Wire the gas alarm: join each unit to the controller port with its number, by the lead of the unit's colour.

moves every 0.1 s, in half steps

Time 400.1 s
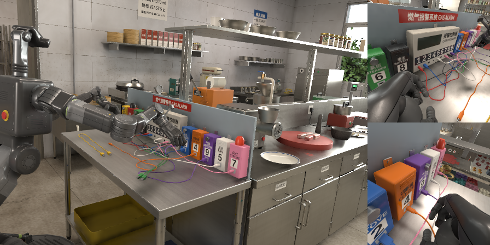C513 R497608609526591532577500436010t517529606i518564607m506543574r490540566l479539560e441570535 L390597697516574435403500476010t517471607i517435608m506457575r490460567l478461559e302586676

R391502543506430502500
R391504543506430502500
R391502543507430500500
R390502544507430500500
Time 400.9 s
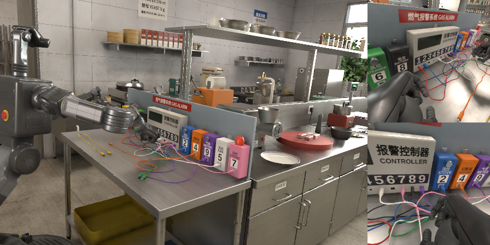C513 R456609626489588546598502521010t517529606i518564607m506543574r490540566l479539560e437558520 L390597697516574435403500476010t517471607i517435608m506457575r490460567l478461559e302585676

R395502545506430499500
R405500541506438499500
R426500531504452501500
R453498519504470501500
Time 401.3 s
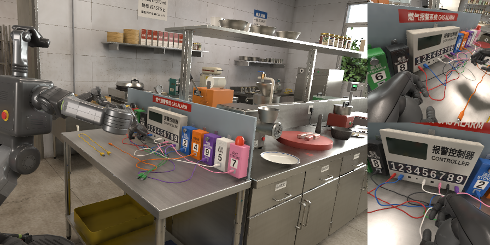C513 R440610633473587541584500555010t517529606i518564607m506543574r490540566l479539560e438560521 L390597697516574435403500476010t517471607i517435608m506457575r490460567l478461559e302585676

R477498510
hold
R497498500500500500500
hold
B500501500
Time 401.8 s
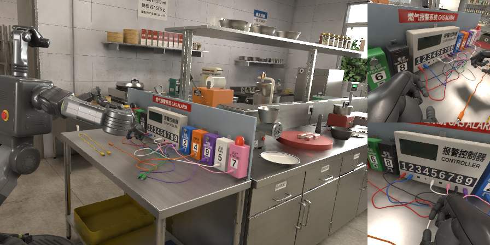C513 R435610635469587539578500562010t517529606i518564607m506543574r490540566l479539560e438561522 L390597697516574435403500476010t517471607i517435608m506457575r490460567l478461559e302585676

B500509503
B499524509
B498540516
B497552520
